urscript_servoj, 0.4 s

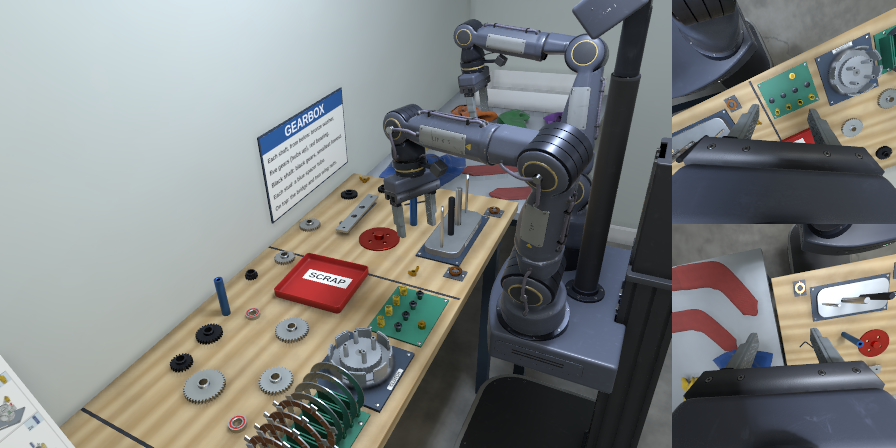R joints -4 4 -5 78 -20 107 1, 354 -331 290, -18 1 -98, 8 100 0, 74. L joints -1 -5 14 101 -21 97 -13, 302 251 244, -14 9 -99, 49 87 1, 70. Torso joints 455. Base. Camera -97 1165 860, 47 -71 -52, -86 -51 -9
servoj([-0.0774, 0.0710, -0.0949, 1.3696, -0.3450, 1.8677, 0.0225]) # right
rq_move(82) # right
servoj([-0.0182, -0.0847, 0.2388, 1.7712, -0.3630, 1.7004, -0.2326]) # left
rq_move(93) # left
set_torso([0.455])
set_base([0.000, 0.000, 0.0000])

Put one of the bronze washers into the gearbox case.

servoj([-0.0379, 0.1280, -0.1313, 1.6399, -0.2663, 1.7677, 0.1713]) # right
rq_move(140) # right
servoj([-0.1801, 0.0748, 0.3933, 1.9072, -0.4535, 1.6756, -0.3729]) # left
rq_move(139) # left
set_base([0.000, 0.000, -0.0001])
